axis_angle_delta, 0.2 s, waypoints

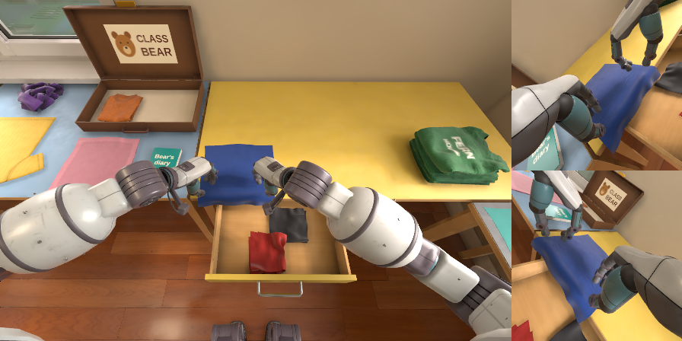R 526 -29 784, 9 4 -100, 87 48 10, 27, tips 21 35 153, 30 82 155, 6 81 154. L 524 166 785, 8 -5 -100, -87 48 -9, 28, tips 22 -34 154, 30 -82 154, 6 -82 155. Base. Head 0 58. Camera 193 0 1410, 53 0 -85, 0 -100 0

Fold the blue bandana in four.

right position: -1.9 -1.1 0.6; rotation: 0.52 -0.76 0.39 12.0; gripper: 5.0; thumb: 0.0 -1.3 0.0; index: 0.0 1.2 0.0; middle: 0.0 1.3 0.0
left position: -1.9 1.3 0.8; rotation: -0.52 -0.77 -0.37 11.9; gripper: 4.9; thumb: 0.0 1.1 0.0; index: 0.0 -1.2 0.0; middle: 0.0 -1.2 0.0
base: 0.0 0.0 0.0
